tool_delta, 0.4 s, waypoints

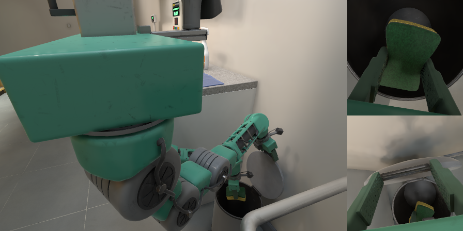R 463 601 716, 49 85 17, 32 0 -95, 73. L 310 826 670, 22 98 3, -28 10 -96, 49. Base. Camera 1209, -1 46 89, 100 3 0

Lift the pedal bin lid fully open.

R502500501500501500492 L502499504500501500531
